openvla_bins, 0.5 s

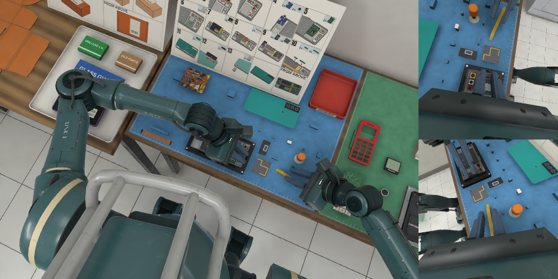R 223 97 921, -55 -18 82, 58 -78 22, 17. L 90 46 944, 53 45 72, -40 88 -26, 12. Base. Camera 949, -1 -29 -96

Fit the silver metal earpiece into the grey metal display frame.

128 128 128 128 128 128 39 128 128 129 128 128 128 41 128 128 128
